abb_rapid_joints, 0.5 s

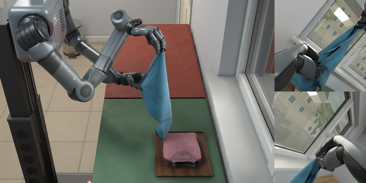R joints 29 6 -38 109 -57 -102 58, 564 -124 505, 51 -42 -75, 58 -47 66, 0, tips 16 46 120, 24 58 125, 6 59 124, -13 54 121. L joints 1 25 -49 111 105 24 -11, 485 -75 279, 42 -90 -10, -90 -40 -20, 0, tips 17 -43 121, 24 -57 124, 6 -55 123, -13 -51 121. Torso joints 918. Base. Camera 507 -1435 1224, -3 81 -58, 100 2 -1
T_ROB_R: MoveAbsJ [28.7,6.3,-38.5,108.5,-56.6,-102.4,58.3], vmax, fine, tool0;
T_ROB_R: g_MoveTo 0.0;
T_ROB_R: Set_thumb [16.1,45.5,120.4];
T_ROB_R: Set_index [24.5,57.9,124.6];
T_ROB_R: Set_middle [5.6,59.0,124.0];
T_ROB_R: Set_ring [-13.2,53.5,121.0];
T_ROB_L: MoveAbsJ [1.0,25.5,-49.1,111.0,104.9,23.8,-11.3], vmax, fine, tool0;
T_ROB_L: g_MoveTo 0.0;
T_ROB_L: Set_thumb [16.8,-42.7,121.1];
T_ROB_L: Set_index [24.4,-56.6,124.1];
T_ROB_L: Set_middle [5.6,-54.7,123.4];
T_ROB_L: Set_ring [-12.9,-51.2,121.0];
Set_torso [918.1];
Set_base [0.0,0.0,0.0];

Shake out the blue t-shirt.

T_ROB_R: MoveAbsJ [29.8,3.8,-40.6,105.6,-55.8,-101.6,59.6], vmax, fine, tool0;
T_ROB_R: Set_thumb [20.2,63.0,112.2];
T_ROB_R: Set_index [23.5,43.1,118.6];
T_ROB_R: Set_middle [5.6,52.8,121.3];
T_ROB_R: Set_ring [-13.2,53.4,121.0];
T_ROB_L: MoveAbsJ [-2.6,43.3,-41.1,122.2,109.6,19.7,-14.5], vmax, fine, tool0;
T_ROB_L: Set_thumb [19.9,-61.4,112.4];
T_ROB_L: Set_index [23.4,-41.9,118.0];
T_ROB_L: Set_middle [5.6,-50.1,121.0];
T_ROB_L: Set_ring [-13.0,-51.1,121.1];
